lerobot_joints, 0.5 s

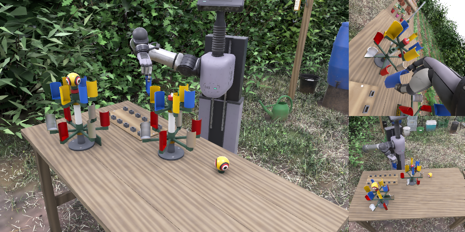R joints 142 71 67 107 -64 -74 -6, 446 -207 305, 0 -1 -100, 75 67 -1, 24, tips 12 13 104, 12 63 105, 5 37 53, -9 35 47. Torso joints 674. Base. Camera 1550 430 686, -83 -38 -41, -42 91 2
{"j1.pos": 142.0, "j2.pos": 71.3, "j3.pos": 66.6, "j4.pos": 106.7, "j5.pos": -63.8, "j6.pos": -74.2, "j7.pos": -5.6, "grip.pos": 30, "thumb_x.pos": 12.2, "thumb_y.pos": 13.4, "thumb_z.pos": 104.4, "index_x.pos": 12.4, "index_y.pos": 62.9, "index_z.pos": 105.3, "middle_x.pos": 5.1, "middle_y.pos": 37.4, "middle_z.pos": 52.8, "ring_x.pos": -9.0, "ring_y.pos": 35.4, "ring_z.pos": 47.2, "t1.pos": 674.3, "forward.pos": 0.0, "left.pos": 0.0, "turn_left.pos": 0.0}

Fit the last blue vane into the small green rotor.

{"j1.pos": 138.9, "j2.pos": 50.7, "j3.pos": 70.2, "j4.pos": 101.4, "j5.pos": -65.3, "j6.pos": -67.2, "j7.pos": 13.5, "grip.pos": 11, "thumb_x.pos": 13.0, "thumb_y.pos": 28.5, "thumb_z.pos": 101.6, "index_x.pos": 14.4, "index_y.pos": 47.5, "index_z.pos": 102.3, "middle_x.pos": 5.1, "middle_y.pos": 37.4, "middle_z.pos": 52.7, "ring_x.pos": -9.0, "ring_y.pos": 35.5, "ring_z.pos": 47.2, "t1.pos": 674.7, "forward.pos": 0.0, "left.pos": 0.1, "turn_left.pos": 0.0}
